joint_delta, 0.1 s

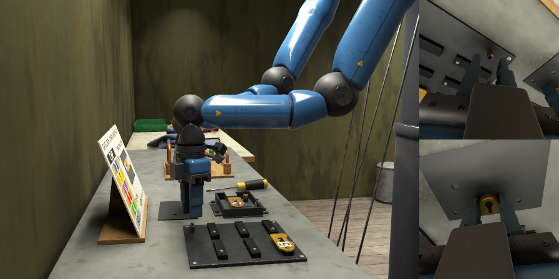R joints -21 27 51 0 -78 24, 546 -34 17, 0 0 -100, -5 -100 0, 31. L joints -7 19 71 0 -91 29, 551 160 63, 0 -1 -100, 38 -93 1, 28. Torso joints 845. Base. Camera 625 1065 356, -13 -98 -14, -99 13 -1

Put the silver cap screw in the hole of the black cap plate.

R500488546500467500469 L500499502500499500500 B500500500
